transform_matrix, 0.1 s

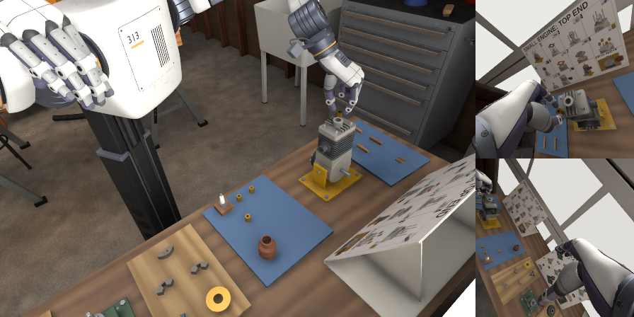R 291 -344 495, 0 0 -100, 100 0 0, 96, tips 15 -12 123, 21 106 124, 4 106 125, -13 107 122, -28 104 102. L 584 106 225, -1 0 -100, -98 19 1, 7, tips 16 -31 124, 16 -62 125, 7 -44 66, -10 -42 59, -22 -42 52. Base. Camera 659 -577 668, -37 65 -67, 91 41 -10
right matrix: 0.001 1.000 0.002 0.291 1.000 -0.001 -0.001 -0.344 -0.001 0.002 -1.000 0.495; gripper: 0.096; thumb: 0.015 -0.012 0.123; index: 0.021 0.106 0.124; middle: 0.004 0.106 0.125; ring: -0.013 0.107 0.122; little: -0.028 0.104 0.102
left matrix: -0.188 -0.982 -0.009 0.584 -0.982 0.188 0.002 0.106 -0.001 0.009 -1.000 0.225; gripper: 0.007; thumb: 0.016 -0.031 0.124; index: 0.016 -0.062 0.125; middle: 0.007 -0.044 0.066; ring: -0.010 -0.042 0.059; little: -0.022 -0.042 0.052
base: 0.000 0.000 0.000

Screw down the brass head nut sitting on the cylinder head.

right matrix: 0.001 1.000 0.002 0.292 1.000 -0.001 -0.001 -0.344 -0.001 0.002 -1.000 0.495
left matrix: 0.287 -0.958 -0.002 0.584 -0.958 -0.287 0.003 0.105 -0.004 0.001 -1.000 0.225; gripper: 0.009; thumb: 0.016 -0.030 0.124; index: 0.015 -0.062 0.125; middle: 0.007 -0.044 0.071; ring: -0.010 -0.041 0.065; little: -0.022 -0.041 0.055
